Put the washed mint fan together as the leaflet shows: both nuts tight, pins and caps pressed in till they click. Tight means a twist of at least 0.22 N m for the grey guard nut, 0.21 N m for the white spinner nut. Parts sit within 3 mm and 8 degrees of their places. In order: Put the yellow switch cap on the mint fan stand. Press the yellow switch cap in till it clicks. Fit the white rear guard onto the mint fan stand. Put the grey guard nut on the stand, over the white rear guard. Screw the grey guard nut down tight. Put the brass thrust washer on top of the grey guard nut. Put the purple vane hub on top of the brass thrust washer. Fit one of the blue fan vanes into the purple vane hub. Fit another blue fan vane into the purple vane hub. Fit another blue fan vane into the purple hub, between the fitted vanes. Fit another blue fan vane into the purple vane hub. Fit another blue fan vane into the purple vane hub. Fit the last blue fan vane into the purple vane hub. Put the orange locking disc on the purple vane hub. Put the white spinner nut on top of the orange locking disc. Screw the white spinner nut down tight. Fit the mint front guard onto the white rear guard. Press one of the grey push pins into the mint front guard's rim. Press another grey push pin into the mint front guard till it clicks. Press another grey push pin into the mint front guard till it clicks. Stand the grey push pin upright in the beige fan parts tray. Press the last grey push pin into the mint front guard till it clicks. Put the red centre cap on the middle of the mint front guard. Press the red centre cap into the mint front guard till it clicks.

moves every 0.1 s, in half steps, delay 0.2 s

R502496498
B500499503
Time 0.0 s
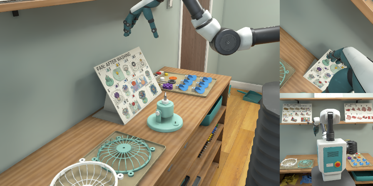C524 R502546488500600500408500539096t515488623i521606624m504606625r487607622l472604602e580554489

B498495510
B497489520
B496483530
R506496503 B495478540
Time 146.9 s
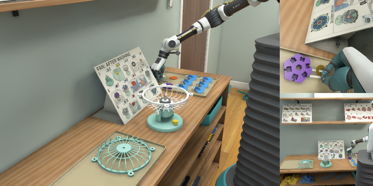C524 R530643626506600506420508440000t515543623i517553625m507545563r490543556l478542551e614548642

hold
hold
hold
hold
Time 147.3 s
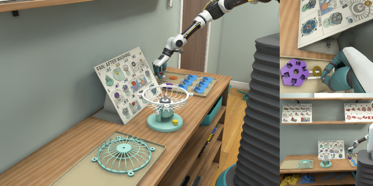C524 R531641627500600500414500449000t515543623i517553625m507545563r490543556l478542551e615542645

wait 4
Rt501508497i501492497
Rt500495502i499507502m500500501
Rt500478504i498527503m500501503r500499502l500499501
Rt498458502i497543500m500497506r500499504l500500503
Rt501455499i499539497m499499505r500497507l501498504
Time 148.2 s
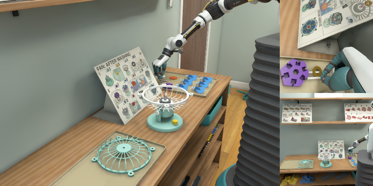C524 R531641627500600500414500449003t515536625i515563627m507545564r490542556l478542551e615542645

Rt501468496i501526495m499500506r500498507l501498506
Rt501483496m500501506l501498505
Ri501505499l500499504
Rm500500502r500500502
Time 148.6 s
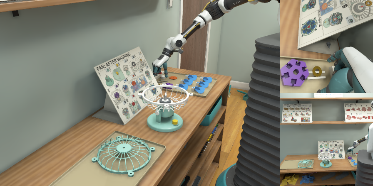C524 R531641627500600500414500449066t515492624i515603624m506544571r490540564l479540557e615543645

hold
hold
Rt500513502i500493502
R503496494502500500500t500517500i500488502
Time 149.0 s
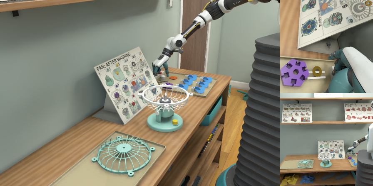C524 R531641627500600500414500449071t515488623i515606624m506544574r490540566l478539559e615543645

Rt500516496i500487501
R503498496500498500500t500511490i500488495
R501498496500496500500t501511484i500489488
R499498494500496500500t501511487i501488483
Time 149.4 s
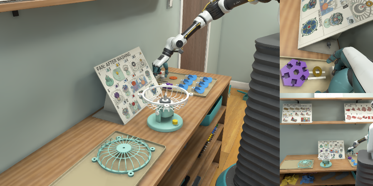C524 R531641627500600500415500448041t515510617i515587623m506544574r490540566l478539559e615543645

R500498492500496500500t500506493i501491488
R499500494502494500500t500503498i500497494
R497502493502492500500t500502499i499502500
R498504491500490500500t500501500i500499500
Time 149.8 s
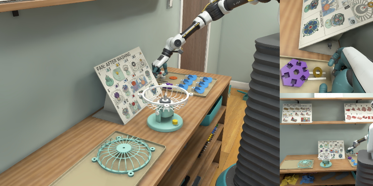C524 R531641626500600500416500445027t516518607i516576608m506544574r490540566l478539559e615545644

R496504491500488500500
R496504491500488500500
R496504491500486500500
R496504489500486500500
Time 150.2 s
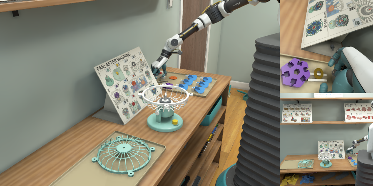C524 R529643625500600500421500438026t516519607i516575608m506544574r490540566l478539559e614549641

R496504491500486500500
R496504491500488500500
R496504491500490500500
R498502491502490500500
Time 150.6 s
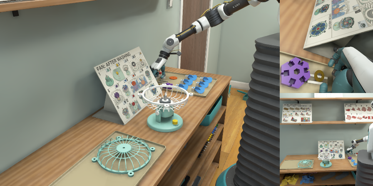C524 R528645623500600500428500431026t516519607i516575608m506544574r490540566l478539559e612554637

R499500494502492500500
R501498496
R501498496500498500500
hold
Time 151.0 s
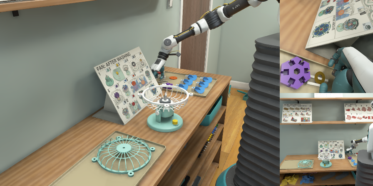C524 R527646622500600500432500427026t516519607i516575608m506544574r490540566l478539559e611556635

hold
hold
R502504498
R502516500
R502522500
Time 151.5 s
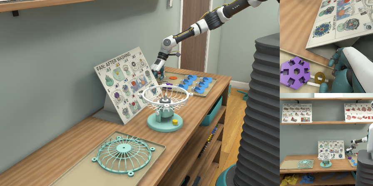C524 R527647622500600500432500427026t516519607i516575608m506544574r490540566l478539559e611557634

R502520498
R505514497
R503508496
R502506498
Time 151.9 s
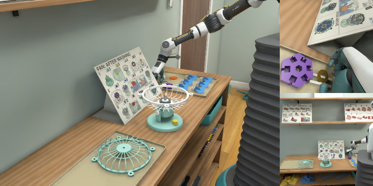C524 R527652623500600500432500427026t516519607i516575608m506544574r490540566l478539559e609561629

R502506498
hold
hold
hold
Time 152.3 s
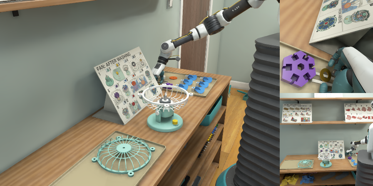C524 R527654623500600500432500427026t516519607i516575608m506544574r490540566l478539559e608563627

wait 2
R504494499
hold
R502494498
hold
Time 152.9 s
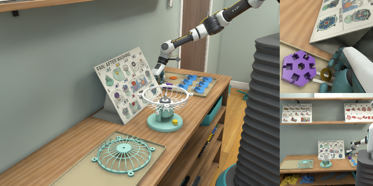C524 R527654623500600500432500427026t516519607i516575608m506544574r490540566l478539559e608562627

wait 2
R504496499t501504500i501495500
R504496501
R506494501i501495500
R504494501i500495500
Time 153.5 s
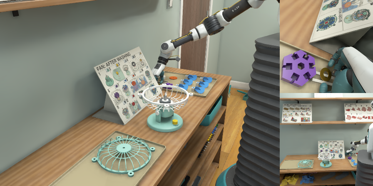C524 R528654623500600500432500427021t517522607i517571608m506544574r490540566l478539559e608562627

R504494501t500501500i500495500
R504496499t500503500i500495500
R504494499t500504500i500495500
R504494499t501504500i501495500
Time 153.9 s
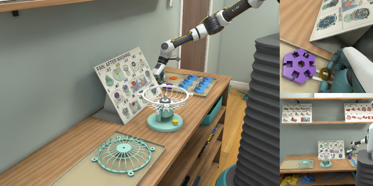C524 R528654624500600500432500427017t517523607i517566608m506544574r490540566l478539559e608562627

Rt500500499i500498499
R504496499t500503498i501496498m500500498r500501498l500500499
Ri501496497m500500497r500500497l501500497
Rt500505498i501495498m500500497r500500497
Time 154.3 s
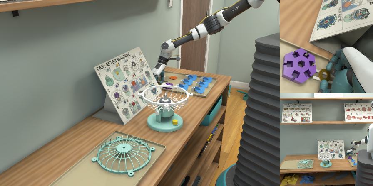C524 R528654624500600500432500427015t517524607i517564608m506544574r490540566l478539559e609562628

Rm500500497r500500497l501501497
Rm500500497r500500497
Rm500500497r500500497l500500498
Rm500500497r500500497l500500498
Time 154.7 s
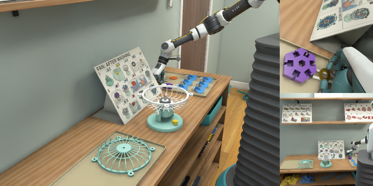C524 R528654624500600500432500427014t518526607i518565608m506544570r491540562l479540555e609562628

hold
R503498496m500500497r499501498l500501498
hold
hold
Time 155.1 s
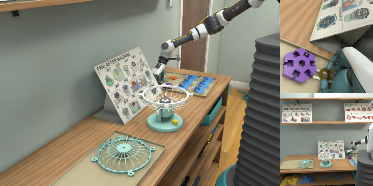C524 R528654624500600500432500427014t518526607i518565608m506544566r490540559l479540553e608562628

R503494496t499503498m500501499r500502499l500501500
R503490496
R503486496
R503484496
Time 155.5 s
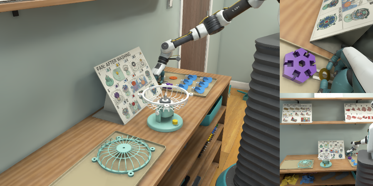C524 R528653624500600500432500427014t517526607i518565609m506545564r490542557l478541552e609562628

hold
hold
hold
R502486498
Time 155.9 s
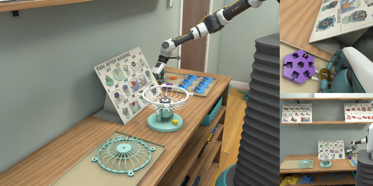C524 R528652624500600500432500427014t517526607i518566609m506545564r490542557l478541552e609561630

R502476498
R502470498
R505472497
R505472497
R505474495500502500500
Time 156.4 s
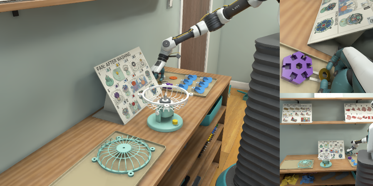C524 R528648624500600500432500427014t517526607i518565609m506545564r490542557l478541552e611557634

R517476487500508500500
R531480477500514500500
R542486473500516500500
R542492471500518500500
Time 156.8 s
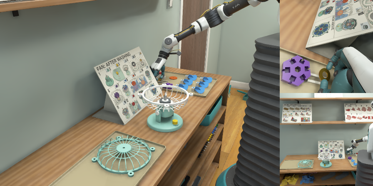C524 R531644622500600501428500430014t517526607i518566609m506545564r490542557l478541552e613549641

R541492469500518500500
R531488465498516500500
R523486464498516500500
R517484463498516500500
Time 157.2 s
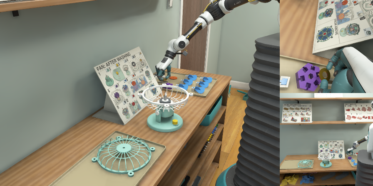C524 R539642616500600500421500439014t517526607i518566609m506545564r490542557l478541552e617542647

R516478458500516500500
R511470451500518500500
R507464444500520502500
R500458437498520502500
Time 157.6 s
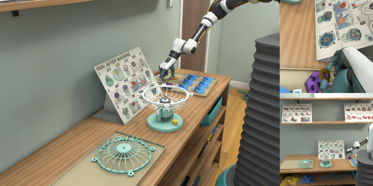C524 R541639609500600500415500448014t517526607i518566609m506545564r490542557l478541552e621543648

R492448425498524500500
R482438415500526500500
R476436412500526500500
R476440412500522500500
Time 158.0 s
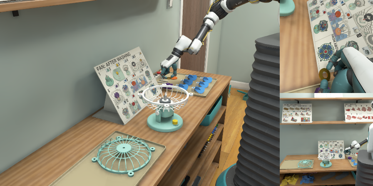C524 R540631596500600499407499462014t517526607i518566609m506545564r490542557l478541552e620545647

R478446410500522500500
R479452406502520500500
R480458402502518500500
R481466399500516500500
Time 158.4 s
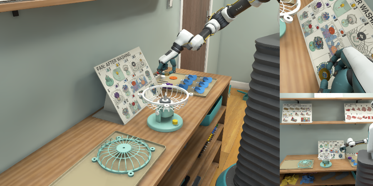C524 R535619578499600499402499478014t517526607i518565609m506545564r490542557l478541552e622569631

R483474395500516500500
R488480394500514500500
R492486393502512500500
R494492395502510500500
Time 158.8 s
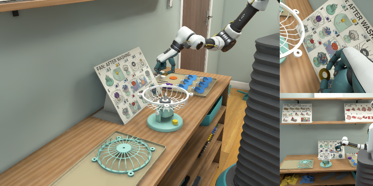C524 R531613556500600499401499490014t517526607i518566609m506545564r490542557l478541552e621587597

R496496393500508500500
R496498395500508502500
R497502398500506502500
R498504406500506502500
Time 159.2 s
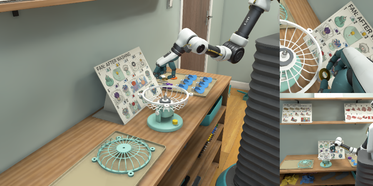C524 R529612534500600499400500497014t517526607i518566609m506545564r490542557l478541552e621589567

R499506422500506500500i501493497
R498510445
R500514467500502502500
R503520484
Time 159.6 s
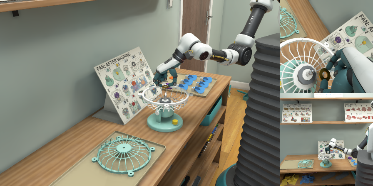C524 R527614515500600499400500501014t517526607i517565609m506545564r490542557l478541552e621585551

R503526494
R502528500
R502516500
hold
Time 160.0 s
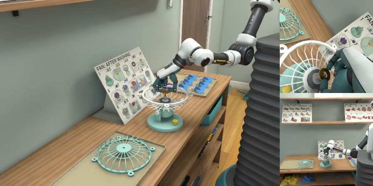C524 R527619513499600499400499502014t517526607i517565609m506545564r490542557l478541552e622585551

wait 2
R504496501
hold
R504498501
R504500503500500502500
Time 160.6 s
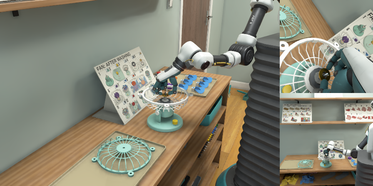C524 R527620513499600499400499502014t517526607i517565609m506545564r490542557l478541552e622585551

R504502503
R504502501
R504504501
R504504499
